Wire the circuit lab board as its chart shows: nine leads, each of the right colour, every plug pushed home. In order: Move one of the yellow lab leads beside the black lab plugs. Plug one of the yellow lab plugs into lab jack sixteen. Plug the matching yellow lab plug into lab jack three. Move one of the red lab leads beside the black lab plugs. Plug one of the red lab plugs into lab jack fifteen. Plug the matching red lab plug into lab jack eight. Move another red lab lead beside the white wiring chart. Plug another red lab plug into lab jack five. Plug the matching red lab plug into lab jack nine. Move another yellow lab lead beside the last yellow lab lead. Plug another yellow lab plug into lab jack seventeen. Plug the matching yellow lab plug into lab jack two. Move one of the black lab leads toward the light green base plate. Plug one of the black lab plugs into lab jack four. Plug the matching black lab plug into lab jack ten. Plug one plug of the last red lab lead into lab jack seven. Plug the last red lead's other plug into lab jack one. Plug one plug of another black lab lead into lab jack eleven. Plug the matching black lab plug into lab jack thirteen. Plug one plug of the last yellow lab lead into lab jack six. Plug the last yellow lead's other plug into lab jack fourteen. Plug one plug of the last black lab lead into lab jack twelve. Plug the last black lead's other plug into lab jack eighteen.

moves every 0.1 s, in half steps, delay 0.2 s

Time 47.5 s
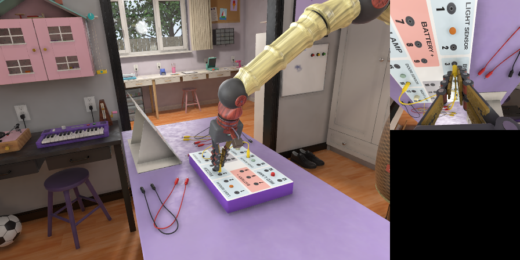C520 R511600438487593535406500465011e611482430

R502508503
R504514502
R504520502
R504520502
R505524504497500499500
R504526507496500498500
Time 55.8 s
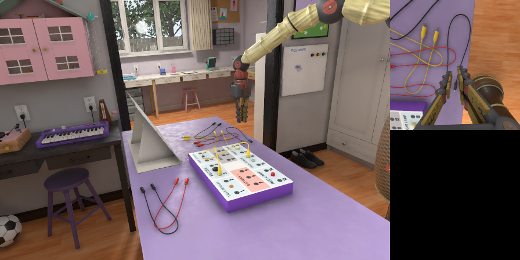C520 R550598552500600499590500543014e627478501

R502494499
hold
hold
hold
R502496496
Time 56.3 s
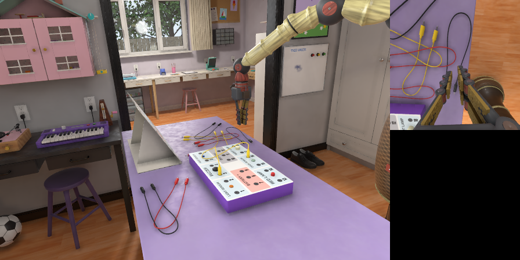C520 R550601552500600500590500543014e626480502

R501496495
R501496495
hold
hold
R497518515500502500500
R491542533
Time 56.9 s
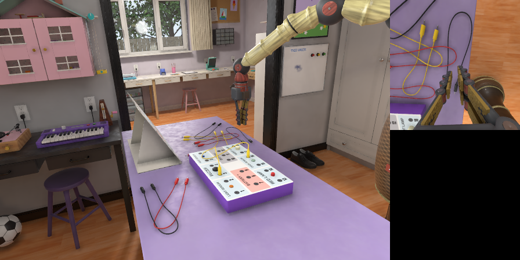C520 R549601552500600500590500543014e626480501

R489562541500504500500
R489562536
R495550519
R500536504
R503516498
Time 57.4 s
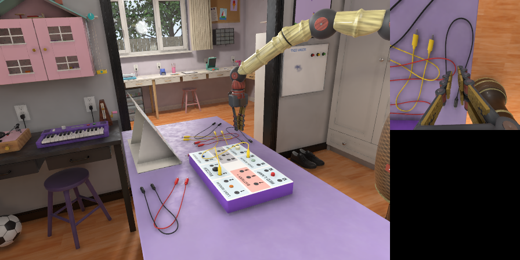C520 R547613560501600500591500541014e623493507

R503504498
hold
hold
R502498499500500500486
hold
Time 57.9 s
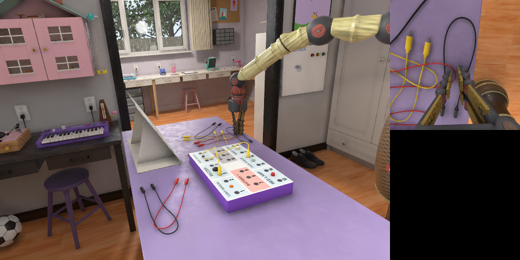C520 R546619560500600500591500541014e622498508

hold
R502500496
hold
hold
hold
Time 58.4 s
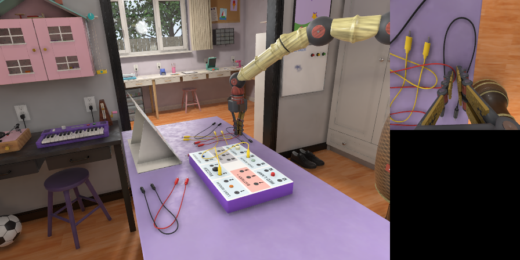C520 R546619561500600500591500541005e622498508

hold
hold
hold
hold
R502498499
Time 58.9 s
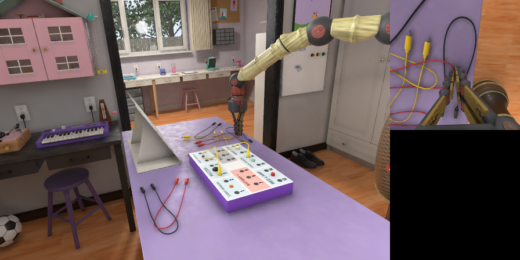C520 R546619560500600500591500541002e622498508

hold
hold
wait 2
R502494499
R501474497
R500446496
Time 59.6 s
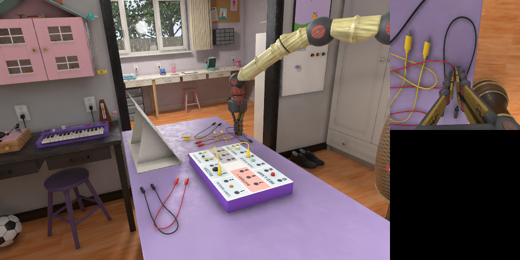C520 R546619560500600500591500541002e622498508

R494418490
R487406482
R477400476
R473402472
R465406467
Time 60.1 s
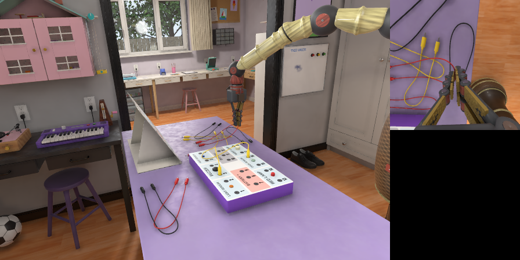C520 R545605558500600500591500541002e623489505

R461410460
R456414456
R455416454
R460412458
R471408468
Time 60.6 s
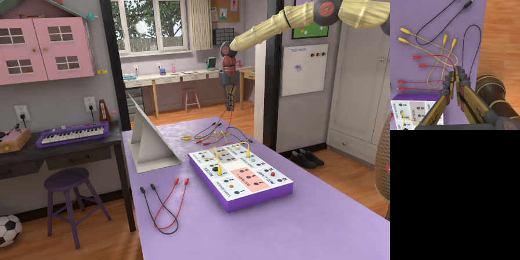C520 R533579548500600500591500541002e622480498

R486404483
R498402492
R503402498
R503408498
R503428498
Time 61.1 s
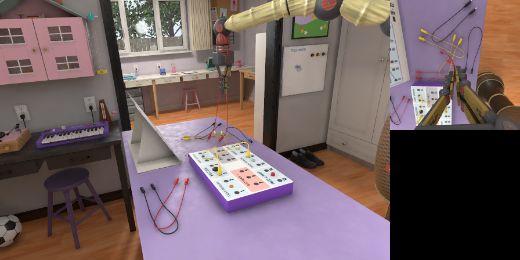C520 R527555543500600500591500541002e620476494

R502448496
R502472496
R505490497
hold
hold
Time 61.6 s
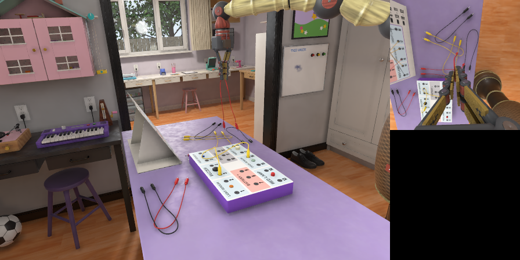C520 R527541543500600500591500541002e620475494

hold
hold
R507496496
hold
hold
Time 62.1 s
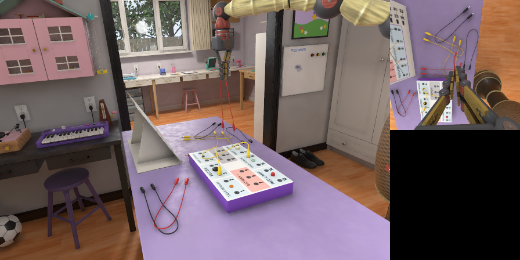C520 R527541543500600500591500541002e621474494

hold
hold
hold
hold
hold
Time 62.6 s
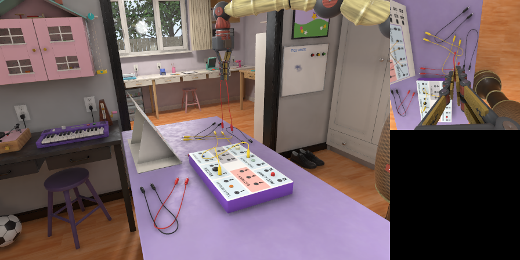C520 R527541543500600500591500541002e621474494

hold
hold
hold
hold
hold
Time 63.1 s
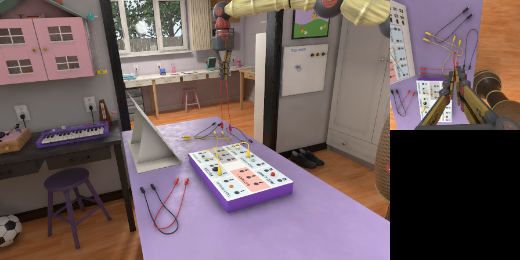C520 R527541543500600500591500541002e621474493

hold
hold
hold
hold
hold
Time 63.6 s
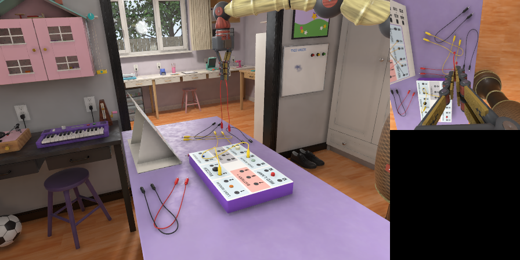C520 R527541543500600500591500541002e621474493

hold
hold
hold
hold
hold
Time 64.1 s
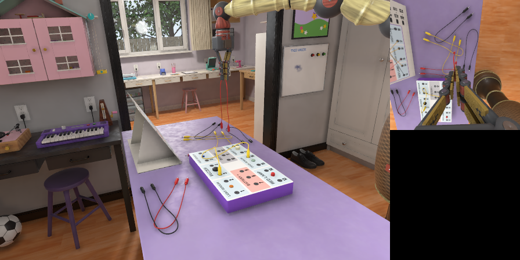C520 R527541543500600500591500541002e621474493

hold
hold
hold
R513486499
R523474503
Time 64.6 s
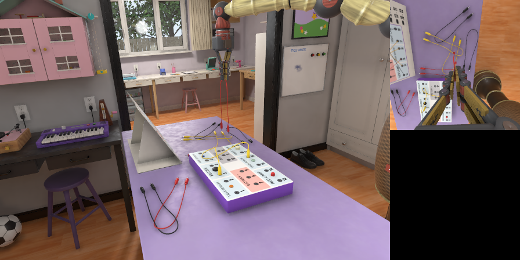C520 R527541543500600500591500541002e621474493

R533458506
R542452509
R548446507500504500500
R550444499500508500500
R552446482500516500500
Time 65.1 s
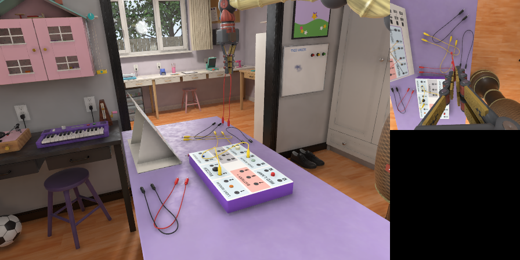C520 R534533545500600500591500541002e626466493

R555450464499524498500
R557452451499528498500
R556452445500532500500
R555458434500538500500
R551466420499544498500
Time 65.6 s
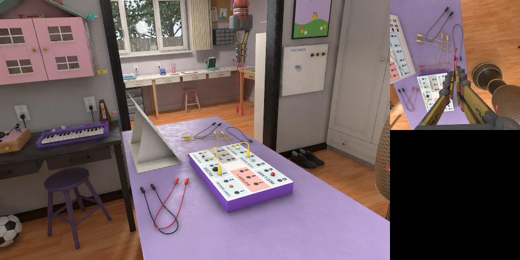C520 R548520538499600500597500522002e639448487

R546480403499550498500
R542488391497556499500
R539494386497558499500
R539494386497558499500
R538496384497560499500
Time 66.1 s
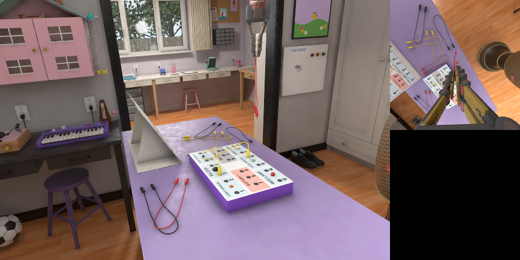C520 R561515514499600501597501477002e655432472

R536496385497560499500
R535496388497556499500
R534496393497554499500
R532496403497550499500
R528500415497542499500
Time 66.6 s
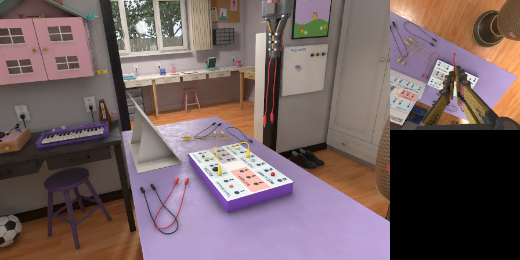C520 R570515484500600501571501430002e669424458

R520520431498534501500
R518544443498530501500
R518560451497526499500
R515564457497522499500
R510566473498514501500
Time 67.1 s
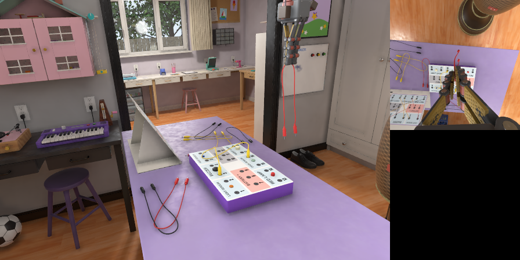C520 R577522464500600501543501409002e676422452

R505566493
R503564501
R502564503
R501564506
R500564512
